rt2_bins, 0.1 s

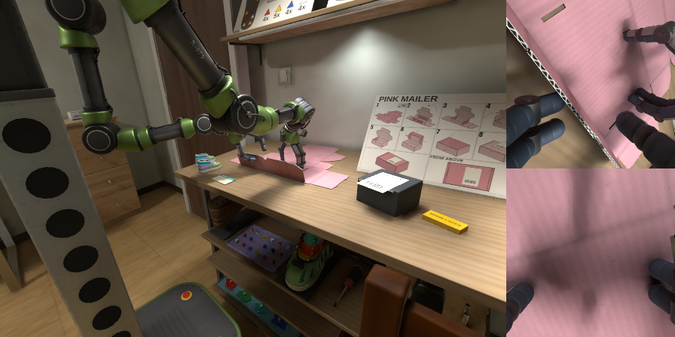R 637 -87 798, 0 -1 -100, -16 -99 1, 91, tips 0 -55 145, 12 53 146, -12 54 146. L 509 -25 866, 51 -32 -80, 67 -44 60, 40, tips 0 29 145, 12 -28 147, -12 -28 146. Base. Camera -88 -705 1147, 60 72 -36, 74 -66 -9

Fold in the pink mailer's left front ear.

0 128 128 128 128 128 128 78 128 128 128 128 128 128 128 128 128 128 128 128 128 128 128 174 128 128 128 128 128 128 128 128 128 128 128 128
